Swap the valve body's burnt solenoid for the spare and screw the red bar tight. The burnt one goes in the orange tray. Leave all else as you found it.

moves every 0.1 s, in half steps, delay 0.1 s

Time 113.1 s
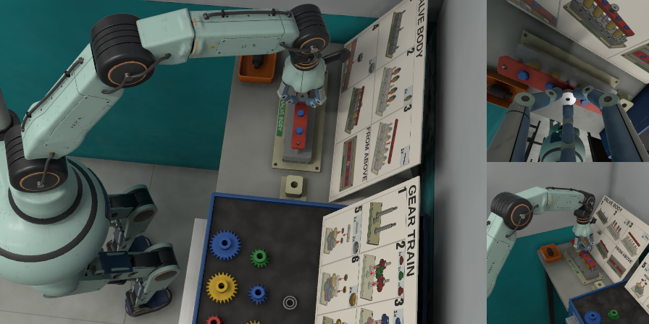C566 R521838443500600500473500404020t500482646i516509646m485509646e438757420

R500500500500610500500
R498500501500586500500i483492491
R500500500500540500500
R500500500500510500500t500510496i486494493m512492494
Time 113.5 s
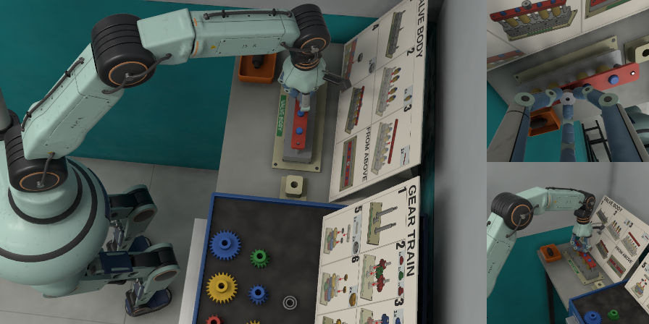C566 R521838443500600500414500450020t500482646i516509646m485509646e439757420

Rt500508497i488495495m509493495
hold
Rt500504498i494497497m505496497
Rt500501500i500499500m501500500
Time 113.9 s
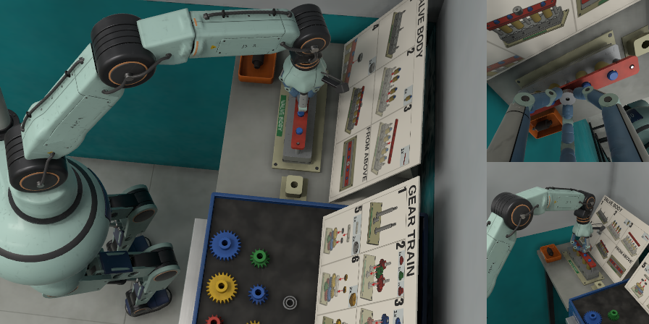C566 R521838443500600500411500454020t500482646i515509646m484509646e439757420

Rt500498500i502501500m498501500
Rt500496500i503502500m497502500
R500500500
hold
Ri502501500m498501500
Rt500499500
R500500500500476500500
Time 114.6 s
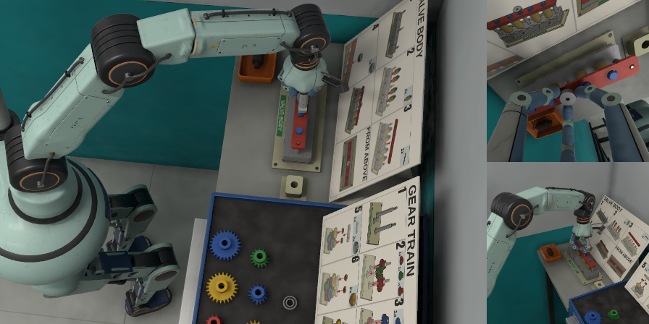C566 R521838443500600500412500453029t500477646i519511647m481511646e439757420

R500500500500436500500
R500500500500408500500
R500500500500398500500
R500500500500396500500
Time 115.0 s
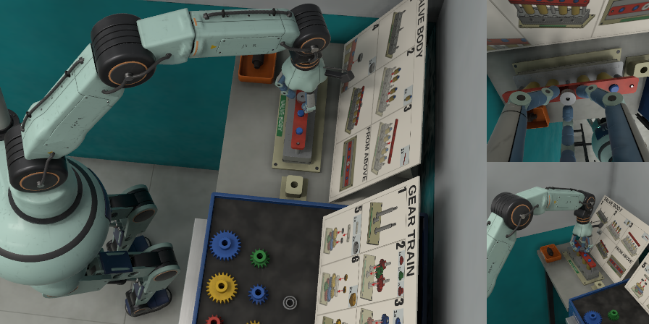C566 R521838443500600500438500422031t500476646i520512647m480512646e438757420

R500500500500398500500
R500500500500398500500
R500500500500398500500
R500500500500398500500
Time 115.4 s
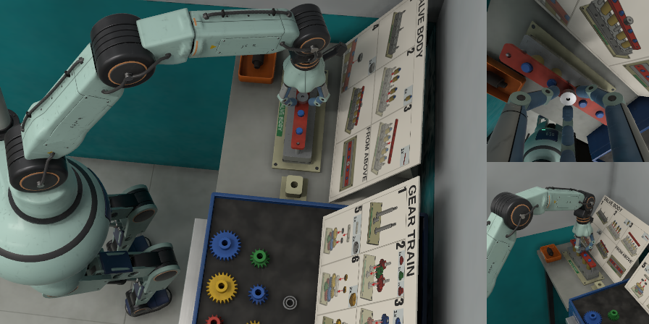C566 R521838443500600500511500401031t500476646i520512647m480512646e438757420

R500500500500398500500
R500500500500398500500
R500500500500398500500
R500500500498398501500
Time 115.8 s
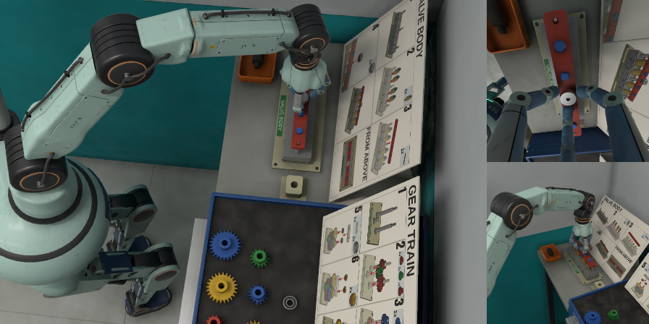C566 R521838443500600500578500437031t500476646i520512647m480512646e438757420

R500500500498398501500
R500500500500398500500
R500500500500398500500
R500500500500398500500
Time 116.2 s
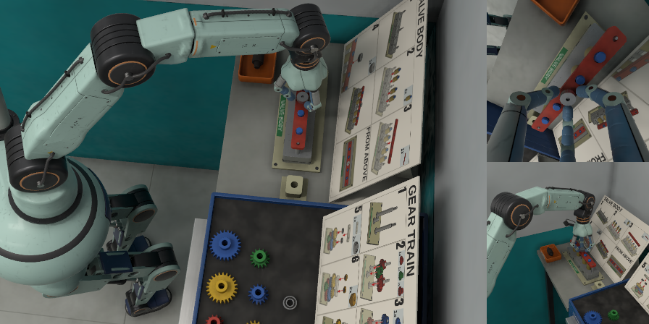C566 R521838443500600500599500510031t500476646i520512647m480512646e438757420

R500500500500398500500
R500500500500398500500
R500500500500398500500
R500500500500398500500
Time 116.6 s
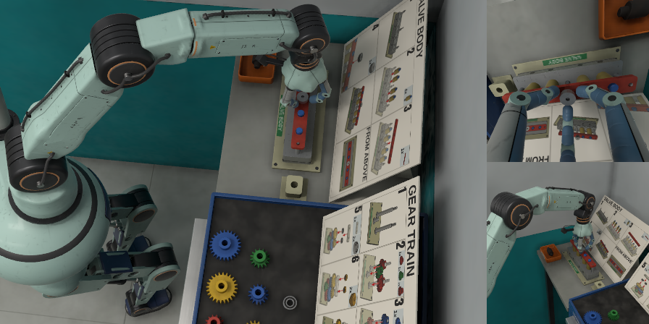C566 R521838443500600500564499577031t500476646i520512647m480512646e438757420

R500500500500398500500
R500500500500398500500
R500500500499398498500
R500500500499398498500
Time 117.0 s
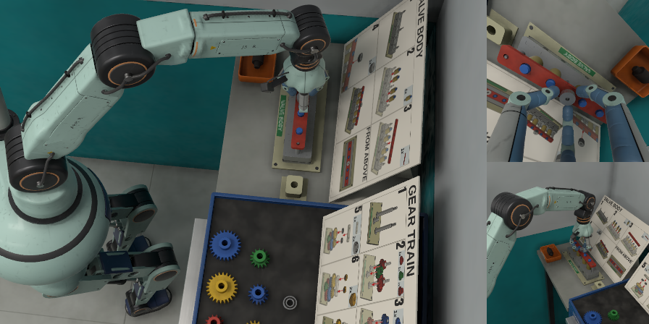C566 R521838443500600501491499600031t500476646i520512647m480512646e438757420

R500500500498398501500
R500500500498398501500
R500500500500398500500
R500500500500398500500
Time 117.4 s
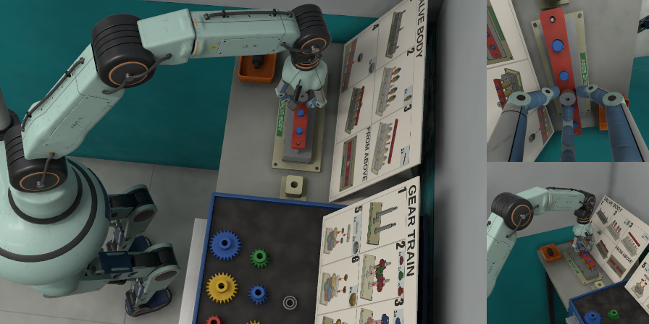C566 R521838443499600500424500565031t500476646i520512647m480512646e439757420

R500500500500400500500
R500500500500420500500
R500500500500462500500
hold
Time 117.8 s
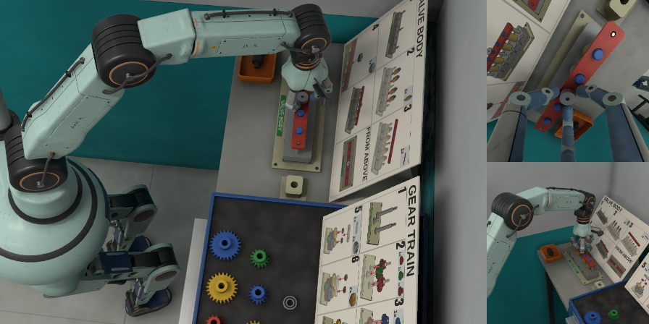C566 R521838443499600500400499500031t500476646i520512647m480512646e439757420

hold
Rt500505500i496497500m504498500
hold
Rt500505500i495497500
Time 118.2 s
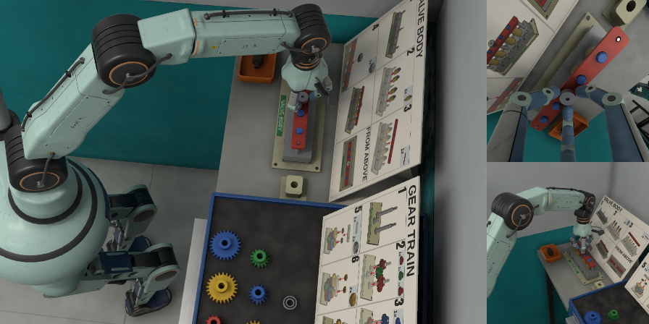C566 R521838443499600500400499496027t500479647i519511647m481511646e439757420

Rt500499500i495497500m504498500
R500500500500506500500t500499500i499500500m501499501
R500500500500546500500t500506498i493496497m505497498
R500500500500588500500t500511496i487493493m511493494
